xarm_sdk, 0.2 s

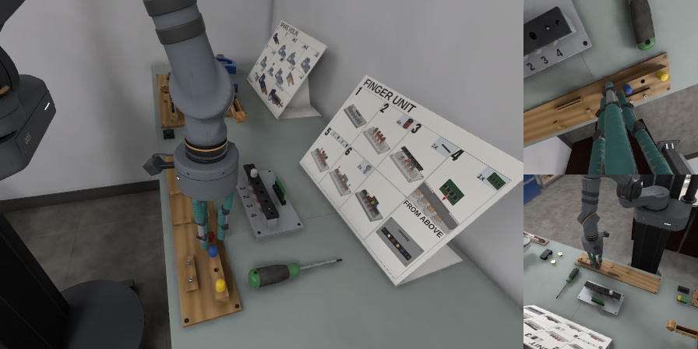R 450 -188 48, -1 0 -100, 35 -94 0, 28. Base. Camera 405 -547 493, 29 73 -62, 95 -30 8
arm.set_servo_cartesian([449.8, -187.7, 48.3, -179.8, 0.3, 20.7])
arm.set_gripper_position(184)
base.move(0.0, 0.0, 0.0)

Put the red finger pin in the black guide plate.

arm.set_servo_cartesian([449.2, -187.3, 46.4, -179.9, 0.2, 20.7])
arm.set_gripper_position(63)
base.move(0.0, 0.1, 0.0)
